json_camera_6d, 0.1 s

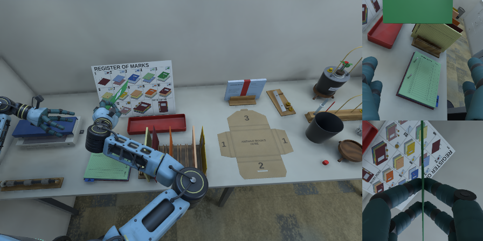R -286 -49 779, -17 -47 87, -70 -56 -44, 0, tips 18 -5 130, 19 6 130, -19 6 130, -19 -5 130. L -494 14 836, 89 32 34, 17 46 -87, 112, tips 19 66 131, 19 -66 131, -19 -66 131, -19 66 131. Base. Camera 909, -3 -58 -81
{"right": {"position": [-0.286, -0.049, 0.779], "rotation": [-0.695, 0.681, 0.231, -0.699, -0.564, -0.439], "gripper": 0.000, "thumb": [0.018, -0.005, 0.130], "index": [0.019, 0.006, 0.130], "middle": [-0.019, 0.006, 0.130], "ring": [-0.019, -0.005, 0.130]}, "left": {"position": [-0.494, 0.014, 0.836], "rotation": [0.432, -0.830, -0.352, 0.171, 0.459, -0.872], "gripper": 0.112, "thumb": [0.019, 0.066, 0.131], "index": [0.019, -0.066, 0.131], "middle": [-0.019, -0.066, 0.131], "ring": [-0.019, 0.066, 0.131]}, "base": [0.000, 0.000, 0.000]}

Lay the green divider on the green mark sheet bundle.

{"right": {"position": [-0.308, -0.025, 0.785], "rotation": [-0.823, 0.522, 0.224, -0.548, -0.627, -0.554], "gripper": 0.000, "thumb": [0.018, 0.024, 0.109], "index": [0.019, -0.036, 0.092], "middle": [-0.019, -0.034, 0.094], "ring": [-0.019, 0.034, 0.093]}, "left": {"position": [-0.494, 0.014, 0.836], "rotation": [0.432, -0.830, -0.352, 0.171, 0.459, -0.872], "gripper": 0.112, "thumb": [0.019, 0.066, 0.131], "index": [0.019, -0.066, 0.131], "middle": [-0.019, -0.066, 0.131], "ring": [-0.019, 0.066, 0.131]}, "base": [0.000, 0.000, 0.000]}
